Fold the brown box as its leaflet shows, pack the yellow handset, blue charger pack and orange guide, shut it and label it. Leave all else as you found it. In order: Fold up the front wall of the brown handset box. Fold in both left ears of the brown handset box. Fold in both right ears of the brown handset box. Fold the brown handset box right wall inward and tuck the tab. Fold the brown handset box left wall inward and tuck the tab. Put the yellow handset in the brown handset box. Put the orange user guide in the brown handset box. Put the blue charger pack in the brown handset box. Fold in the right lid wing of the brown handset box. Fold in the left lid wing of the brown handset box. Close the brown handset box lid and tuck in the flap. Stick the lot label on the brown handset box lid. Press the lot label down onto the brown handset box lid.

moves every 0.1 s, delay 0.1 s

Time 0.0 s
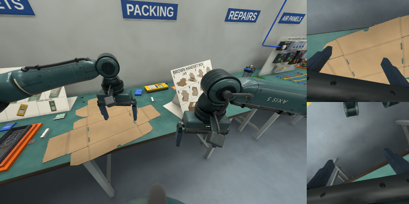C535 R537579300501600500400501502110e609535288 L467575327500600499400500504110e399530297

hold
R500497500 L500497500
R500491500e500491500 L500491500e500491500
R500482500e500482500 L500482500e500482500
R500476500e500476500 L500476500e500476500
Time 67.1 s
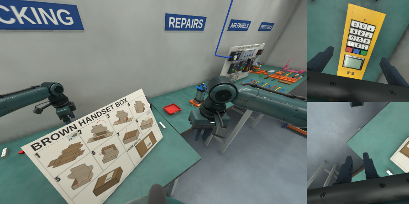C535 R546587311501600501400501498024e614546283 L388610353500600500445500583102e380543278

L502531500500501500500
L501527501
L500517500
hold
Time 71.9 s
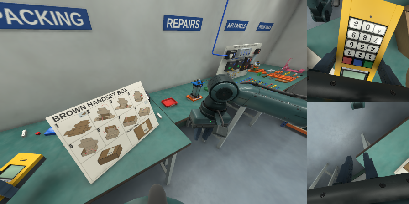C535 R546586311500600501400500498024e614546284 L391594273500600500400500508082e373544200

B495517532
B490523547
B486528558
B484531565
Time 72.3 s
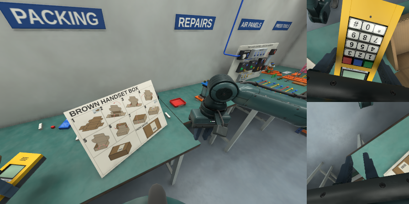C535 R546586311500600501400500498024e614546283 L391594273500600500400500508082e373544200

B483533569
B483532569
B485530563
B487526555
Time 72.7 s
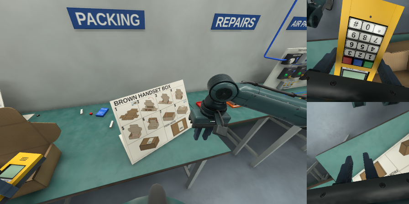C535 R546586311501600501400501498024e612546286 L391594273500600500400500508082e373544197

B490521544
B493514530
B497507514
hold
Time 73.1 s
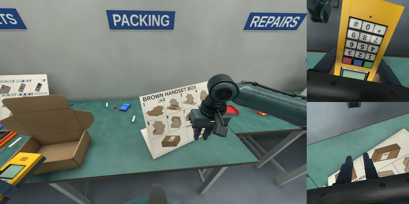C535 R546586311501600501400501498024e615546284 L391594273500600500400500508082e374544200

hold
hold
hold
hold
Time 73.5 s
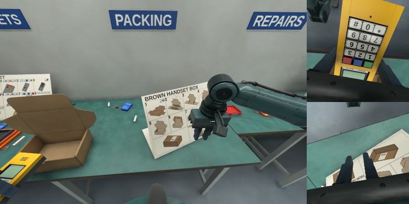C535 R546586311501600501400501498024e614546284 L391594273500600500400500508082e374544200

L500500514500515500500
L499502528500529500500
L499503536500536500500
L498502536500537500500
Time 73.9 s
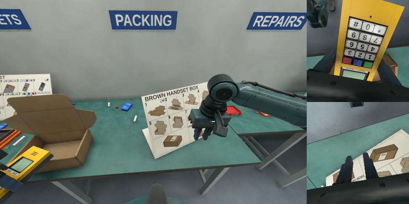C535 R546586311501600501400501498024e614546284 L391595282500600500409500541082e369543210

L499502535500537500500
L499502535501536500500
L499502535501536501500
L498502534500536501500
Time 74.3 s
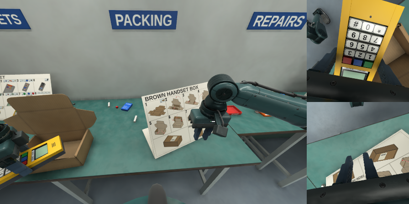C535 R546586311501600501400501498024e614546284 L390596297500600500442500581082e366541226

L499502535500537500500
L499502533500534500500
L500501520501521500500
L500499507501508500500
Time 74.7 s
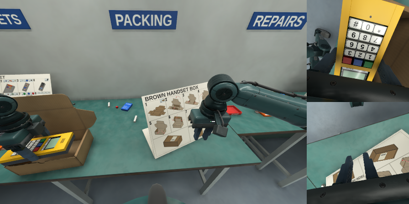C535 R546586311501600501400501498024e614546284 L390597309500600499482501598082e366542237

hold
hold
L500499500
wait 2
L501499500
hold
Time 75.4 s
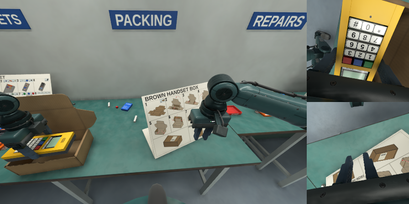C535 R546586311501600501400501498024e614546284 L390597310500600500484500599082e366542238

hold
hold
L499512511
L499525520
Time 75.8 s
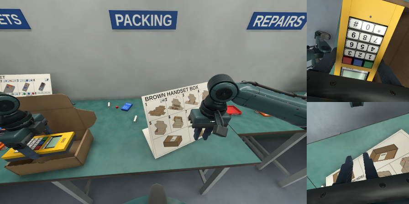C535 R546586311501600501400501498024e614546284 L390597310500600500484500599082e366542238

L499532516
L500531506
L500529500
L500527500
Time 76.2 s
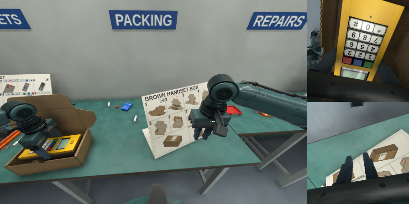C535 R546586311501600501400501498024e614546284 L390611316500600500484500599082e366543245

L500521500
L500515500
L500511500
L500510500
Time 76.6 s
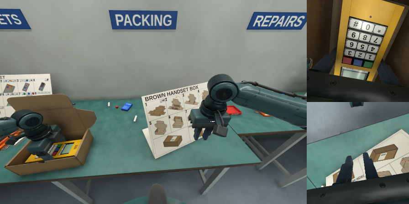C535 R546586311501600501400501498024e614546284 L390619316500600500484500599082e367544246

L500506499
hold
hold
L500499500
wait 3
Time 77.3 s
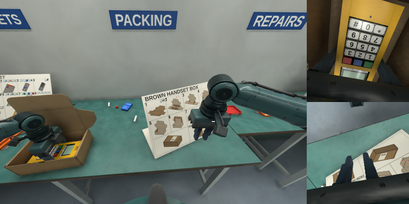C535 R546586311501600501400501498024e614546284 L390621316501600500484500599082e367544247

L500500500500500500510
L500500500500500500509
hold
hold
hold
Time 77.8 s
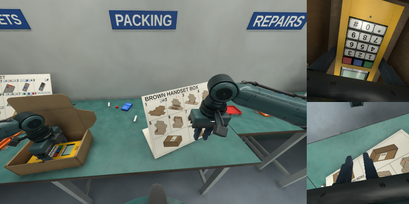C535 R546586311501600501400501498024e614546284 L390621316501600500484500599091e367544247

hold
L500487499
L501474498
L501463497
L502459493500500500509
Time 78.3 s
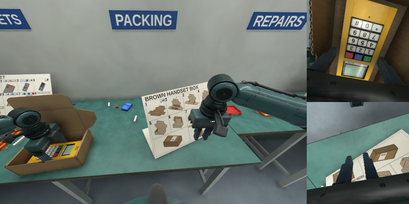C535 R546586311501600501400501498024e614546284 L390614315501600500484500599091e366544245

L505457482
L509460469
L513470456499499500500
L517480448499498500500
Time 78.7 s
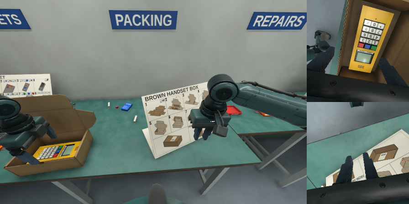C535 R546586311501600501400501498024e614546284 L393596303500600501484499599100e366541232

L519485443e504499449
L518486445500499500500e509501452
L512492465
L504498487
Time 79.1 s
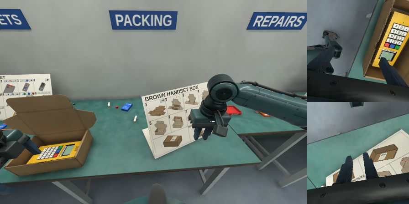C535 R546586311500600501400501498024e614546284 L400590283499600501482499598100e368540214

hold
hold
hold
hold
L500500500 B500500497
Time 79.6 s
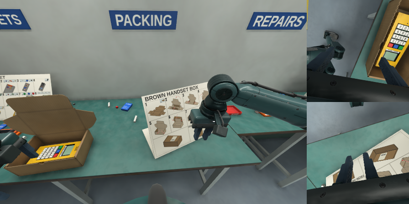C535 R546586311501600501400501498024e614546284 L400590282500600500482500598100e368540214

B500500488
B499499474
B498498460
B498498448
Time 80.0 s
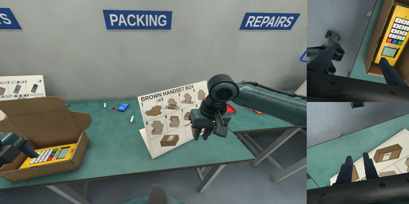C535 R546586311501600501400501498024e614546284 L400590282500600500482500598100e368540214

B497498438
B497498430
B497498425
B497498423
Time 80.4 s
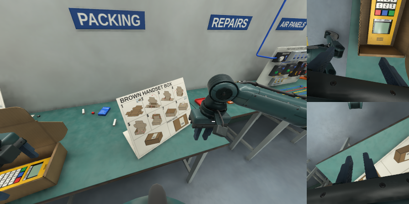C535 R546586311500600501400501498024e614546284 L400590282500600500482500598100e368540214

B497498423
B497498426
B497498431
B497498440
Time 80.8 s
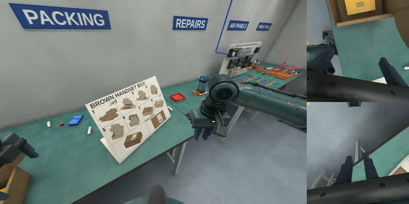C535 R546586311500600501400500498024e614546284 L400590282500600500482500598100e368540214

B498498450
L500500500 B499499461
B499499475
B499500489
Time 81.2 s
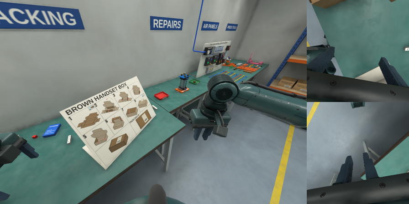C535 R546586311500600501400500498024e613546285 L400590282500600500482500598100e368540213

hold
B501502499
B502503497
B502504495
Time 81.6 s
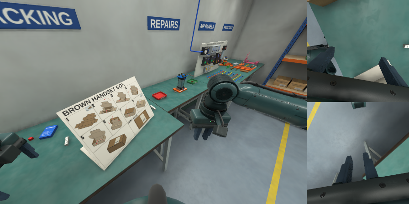C535 R546586311500600501400501498024e614546284 L400590282500600500482500598100e368540214

B502505494
B502506492
B503507491
B503508490
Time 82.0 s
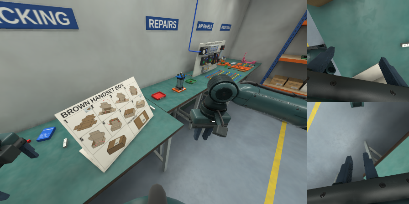C535 R546586311501600501400501498024e614546284 L400590282500600500482500598100e369540213

B504509490
B504510489
B504510488
B504510488
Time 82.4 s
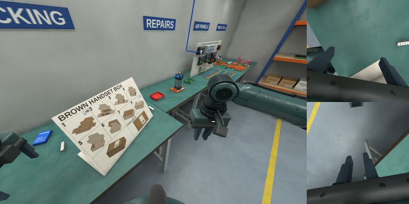C535 R546586311501600501400501498024e614546284 L400590282500600500482500598100e368540214

B504510488
B504510488
B504510489
B504509489
